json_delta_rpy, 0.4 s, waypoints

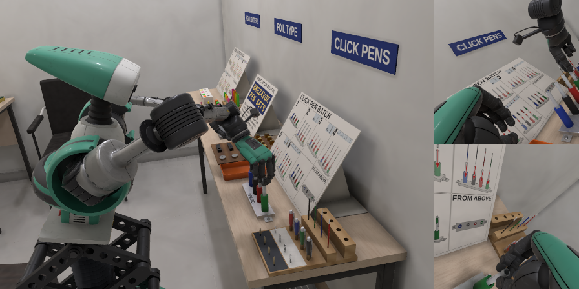R 539 -122 918, 5 -2 -100, 57 -82 5, 2, tips 15 36 124, 23 55 126, 6 53 125, -10 41 60, -22 41 55. L 503 195 939, 44 -52 -74, -56 48 -67, 8, tips 15 -35 125, 21 -58 125, 4 -59 126, -12 -59 122, -28 -61 110. Base. Camera 301 -1034 1446, 11 91 -40, 98 -16 -8

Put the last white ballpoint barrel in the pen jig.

{"right": {"position": {"x": -0.7, "y": 0.1, "z": -8.4}, "grip": 0.00, "thumb": {"thumb_x": 0.0, "thumb_y": 2.9, "thumb_z": -0.1}, "index": {"index_x": 0.0, "index_y": -2.1, "index_z": 0.0}, "middle": {"middle_x": 0.0, "middle_y": -1.0, "middle_z": -0.1}, "ring": {"ring_x": -0.1, "ring_y": 0.2, "ring_z": -0.1}, "little": {"little_x": 0.3, "little_y": 0.0, "little_z": -0.1}}, "left": {"position": {"x": 0.0, "y": -0.1, "z": 0.1}, "thumb": {"thumb_x": -0.1, "thumb_y": 0.4, "thumb_z": 0.0}, "index": {"index_x": 0.0, "index_y": 0.5, "index_z": 0.6}, "middle": {"middle_x": 0.0, "middle_y": -0.3, "middle_z": 0.0}, "ring": {"ring_x": 0.0, "ring_y": 0.1, "ring_z": 0.0}, "little": {"little_x": 0.1, "little_y": 0.0, "little_z": 0.0}}, "base": {"forward": 0.1, "left": 0.5, "turn_left": 0.0}}
